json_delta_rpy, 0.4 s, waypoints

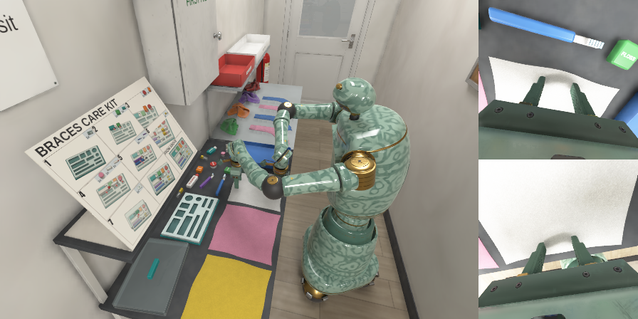R 403 107 18, 0 -1 -100, 0 -100 1, 51. L 605 102 17, -2 -2 -100, 2 -100 2, 50. Base. Camera 372 1037 887, 19 -78 -60, -97 -24 0

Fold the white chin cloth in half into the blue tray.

{"right": {"position": {"x": 0.0, "y": 0.0, "z": -3.4}}, "left": {"position": {"x": 0.0, "y": 0.3, "z": -4.7}}, "base": {"forward": 0.0, "left": 0.1, "turn_left": 0.0}}
